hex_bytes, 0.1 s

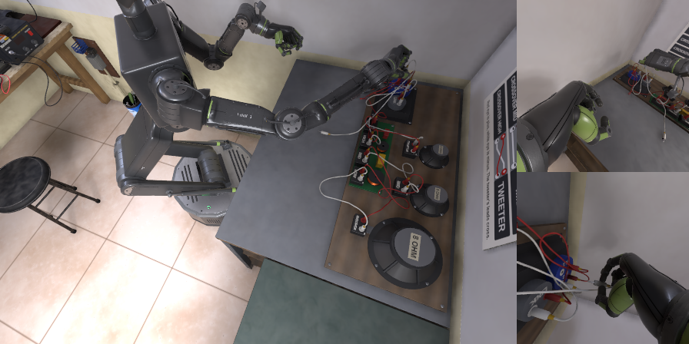R 453 656 719, 89 44 6, -3 -7 100, 0, tips 17 35 107, 22 54 108, 6 45 63, -10 43 56, -22 42 51. L 78 664 853, 43 61 -67, -83 -2 -55, 10, tips 17 -29 107, 18 -65 108, 6 -43 74, -10 -40 66, -22 -39 59. Base. Camera 807, -8 88 46, 100 9 0

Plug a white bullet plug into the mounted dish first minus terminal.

81981082582E7DC7DEFFF800800800800800800800800800800800800800800800800800800800800800E53800800800800800800800800800800800800800800800800800800
